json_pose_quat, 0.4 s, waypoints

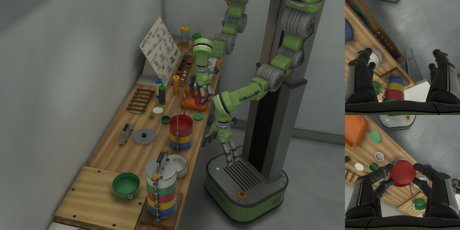R 444 41 260, 0 0 -100, 4 100 0, 43, tips 19 -27 146, 18 32 146, -18 31 146, -18 -26 146. L 533 319 191, 0 0 -100, -17 98 0, 126, tips 19 74 146, 18 -74 147, -18 -74 146, -18 74 147. Base. Camera 1211 1104 1224, -39 -67 -63, -86 51 -1
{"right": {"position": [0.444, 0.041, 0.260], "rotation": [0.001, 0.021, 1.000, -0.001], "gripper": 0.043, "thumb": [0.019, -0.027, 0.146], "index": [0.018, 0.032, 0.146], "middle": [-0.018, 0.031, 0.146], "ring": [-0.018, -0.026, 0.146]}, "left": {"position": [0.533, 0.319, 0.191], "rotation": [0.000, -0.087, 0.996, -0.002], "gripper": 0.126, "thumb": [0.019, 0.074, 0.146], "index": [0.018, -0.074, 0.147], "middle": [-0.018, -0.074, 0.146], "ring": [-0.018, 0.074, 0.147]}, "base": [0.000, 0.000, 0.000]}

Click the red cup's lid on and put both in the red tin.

{"right": {"position": [0.523, 0.028, 0.321], "rotation": [0.000, -0.052, 0.999, 0.000], "gripper": 0.028, "thumb": [0.018, -0.020, 0.144], "index": [0.018, 0.020, 0.144], "middle": [-0.018, 0.021, 0.144], "ring": [-0.018, -0.016, 0.144]}, "left": {"position": [0.534, 0.319, 0.191], "rotation": [0.000, -0.087, 0.996, -0.001]}}
